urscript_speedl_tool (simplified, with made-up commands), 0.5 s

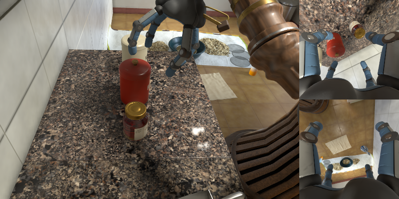R 326 289 1262, -10 100 2, -57 -7 82, 195, tips 0 -110 179, 109 0 179, 0 109 179, -109 0 179. L 44 325 545, -36 92 -15, 35 -1 -94, 135, tips 0 77 178, 77 0 178, 0 -77 179, -77 0 179. Camera 554, 4 67 74, 100 -6 0

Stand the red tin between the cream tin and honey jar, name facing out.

right: speedl(in_tool([0.000, 0.002, 0.002, 0.00, 0.00, 0.00]), a=5)
right: rq_move(0)
right: set_thumb([0.000, 0.000, 0.000])
right: set_index([0.000, 0.000, 0.000])
right: set_middle([0.000, 0.000, 0.000])
right: set_ring([0.000, 0.000, 0.000])
left: speedl(in_tool([0.005, 0.020, -0.007, 0.03, -0.02, 0.00]), a=5)
left: rq_move(78)
left: set_thumb([0.000, 0.000, 0.000])
left: set_index([0.000, 0.000, 0.000])
left: set_middle([0.000, 0.000, 0.000])
left: set_ring([0.000, 0.000, 0.000])
